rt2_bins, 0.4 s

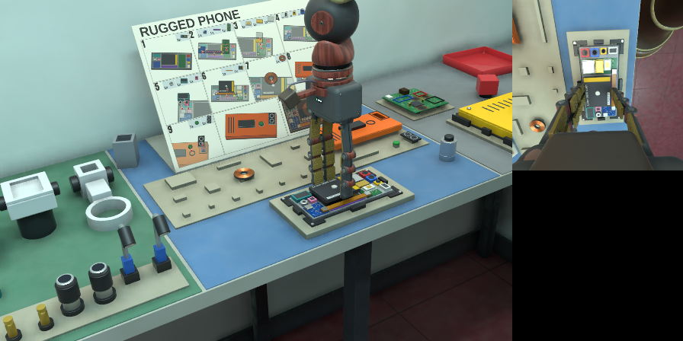R 387 369 44, -4 0 -100, -99 -12 4, 56. Camera -375 778 545, 83 -29 -48, -36 -93 -6

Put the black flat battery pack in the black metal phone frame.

0 128 128 125 128 128 128 150
